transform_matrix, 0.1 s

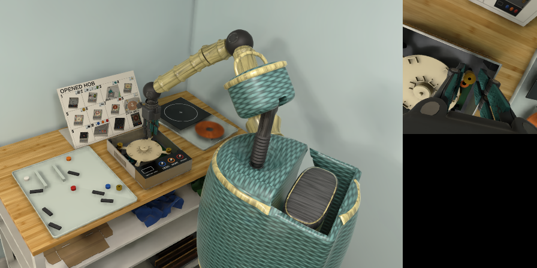R 749 -439 74, 0 0 -100, -27 -96 0, 30. Base. Camera -215 926 1233, 37 -74 -57, -86 -50 10
matrix: 0.964 -0.265 -0.003 0.749 -0.265 -0.964 0.002 -0.439 -0.004 -0.001 -1.000 0.074; gripper: 0.030
base: 0.000 0.000 0.000

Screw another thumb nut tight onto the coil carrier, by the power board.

matrix: 0.980 0.198 -0.004 0.748 0.198 -0.980 0.004 -0.439 -0.003 -0.004 -1.000 0.074
